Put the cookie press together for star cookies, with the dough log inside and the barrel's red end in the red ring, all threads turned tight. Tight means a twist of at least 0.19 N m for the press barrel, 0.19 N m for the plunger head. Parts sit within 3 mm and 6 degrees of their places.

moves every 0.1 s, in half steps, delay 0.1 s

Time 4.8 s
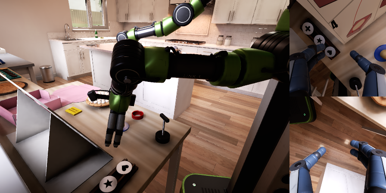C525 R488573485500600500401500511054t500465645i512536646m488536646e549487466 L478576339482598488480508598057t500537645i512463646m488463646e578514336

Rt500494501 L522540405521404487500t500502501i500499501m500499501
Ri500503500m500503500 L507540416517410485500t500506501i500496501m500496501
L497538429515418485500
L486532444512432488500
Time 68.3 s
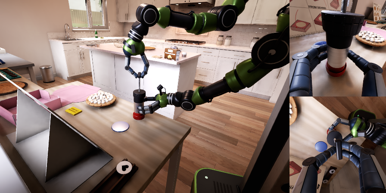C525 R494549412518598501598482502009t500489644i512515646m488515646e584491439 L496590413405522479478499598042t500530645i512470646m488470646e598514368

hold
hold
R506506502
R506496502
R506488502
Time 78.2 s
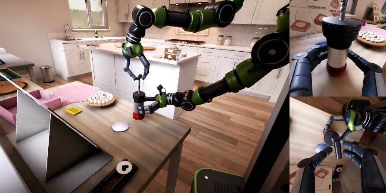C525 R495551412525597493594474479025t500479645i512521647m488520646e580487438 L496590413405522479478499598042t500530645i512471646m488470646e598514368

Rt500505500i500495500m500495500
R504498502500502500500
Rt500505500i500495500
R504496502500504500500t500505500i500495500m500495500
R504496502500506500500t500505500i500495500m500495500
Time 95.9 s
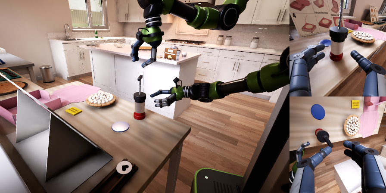C525 R495534412463589524425455549028t500477645i512522646m488522647e584490436 L515581417405522479478499598062t500540646i512461646m488461647e613517356

hold
hold
hold
R502498501
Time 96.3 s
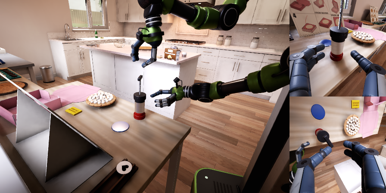C525 R496534412462589524425455549028t500477645i512522646m488522647e584490436 L515581417405522479478499598062t500540646i512461646m488461647e613517356

hold
hold
hold
hold
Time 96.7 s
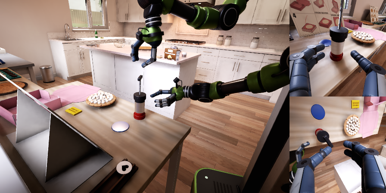C525 R495534412463589524425455549028t500477645i512522646m488522647e584490436 L515581417405522479478499598062t500540646i512461646m488461647e613517356

hold
hold
hold
hold
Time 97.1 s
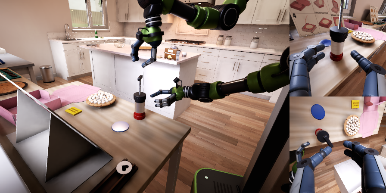C525 R495534412462589524425455549028t500477645i512522646m488522647e584490436 L515581417405522479478499598062t500540646i512461646m488461647e613517356

done
